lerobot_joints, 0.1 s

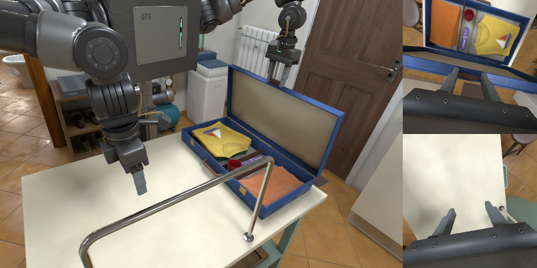R joints 108 54 -113 126 -71 5 -97, 427 -318 242, 2 11 -99, 98 -21 0, 68. L joints 132 41 -125 127 -66 21 -110, 428 285 343, 0 -2 -100, -98 21 0, 50. Torso joints 823. Base. Camera 787 -514 624, -55 63 -54, 72 69 7
{"right_j1.pos": 108.5, "right_j2.pos": 53.8, "right_j3.pos": -113.2, "right_j4.pos": 126.1, "right_j5.pos": -70.9, "right_j6.pos": 4.8, "right_j7.pos": -96.9, "right_grip.pos": 62, "left_j1.pos": 131.8, "left_j2.pos": 40.7, "left_j3.pos": -125.1, "left_j4.pos": 127.3, "left_j5.pos": -65.9, "left_j6.pos": 21.3, "left_j7.pos": -110.2, "left_grip.pos": 45, "t1.pos": 823.1, "forward.pos": 0.0, "left.pos": 0.0, "turn_left.pos": 0.0}

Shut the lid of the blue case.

{"right_j1.pos": 108.5, "right_j2.pos": 53.8, "right_j3.pos": -113.2, "right_j4.pos": 126.1, "right_j5.pos": -70.9, "right_j6.pos": 4.9, "right_j7.pos": -97.0, "right_grip.pos": 62, "left_j1.pos": 130.6, "left_j2.pos": 36.7, "left_j3.pos": -123.2, "left_j4.pos": 128.9, "left_j5.pos": -65.3, "left_j6.pos": 20.5, "left_j7.pos": -104.7, "left_grip.pos": 41, "t1.pos": 823.0, "forward.pos": 0.0, "left.pos": 0.0, "turn_left.pos": 0.0}
